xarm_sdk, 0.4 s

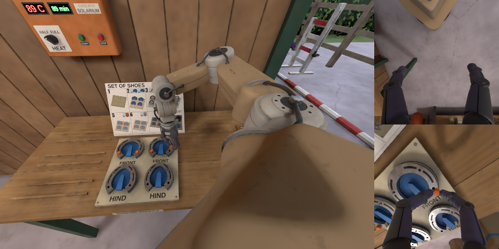R 349 -355 79, 0 0 -100, -100 3 0, 11, tips 0 -15 145, 0 13 145. L 306 313 97, 0 0 -100, -63 77 0, 126, tips 0 74 147, 0 -73 147. Base. Head -56 44. Camera 64 -69 612, 40 -60 -70, -83 -56 0
right.set_servo_cartesian([348.5, -355.0, 78.8, -180.0, 0.2, -91.8])
right.set_gripper_position(77)
right.move_thumb(0.0, -14.8, 145.2)
right.move_index(0.0, 13.2, 145.4)
left.set_servo_cartesian([306.4, 313.3, 96.7, -180.0, 0.2, -140.7])
left.set_gripper_position(850)
left.move_thumb(0.0, 74.1, 146.5)
left.move_index(0.0, -73.0, 146.8)
base.move(0.0, 0.0, 0.0)
head.move(-56.3, 44.2)

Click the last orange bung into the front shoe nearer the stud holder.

right.set_servo_cartesian([355.5, -346.4, 68.9, -179.4, 0.1, -88.3])
right.set_gripper_position(0)
right.move_thumb(0.0, -12.1, 144.3)
right.move_index(0.0, 10.0, 144.2)
left.set_servo_cartesian([306.4, 313.5, 96.8, -180.0, 0.3, -140.7])
left.move_thumb(0.0, 74.0, 146.6)
left.move_index(0.0, -72.6, 146.9)
base.move(-0.1, -0.2, 0.0)
